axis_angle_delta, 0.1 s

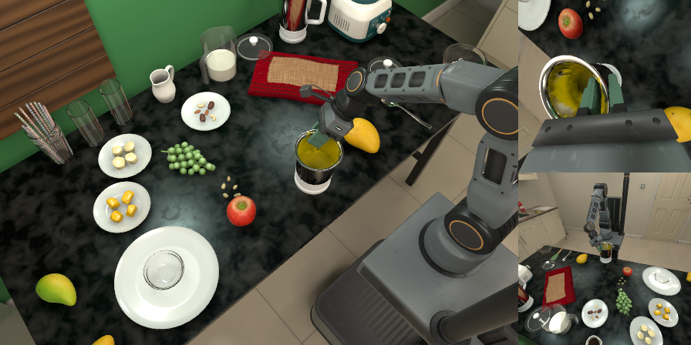R 467 92 193, 20 52 -83, 70 -67 -24, 16. Camera 88 589 1056, 39 -32 -86, -64 -77 -1

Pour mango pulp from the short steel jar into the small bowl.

position: 1.2 4.0 3.1; rotation: -0.32 -0.72 0.62 3.2; gripper: 0.0
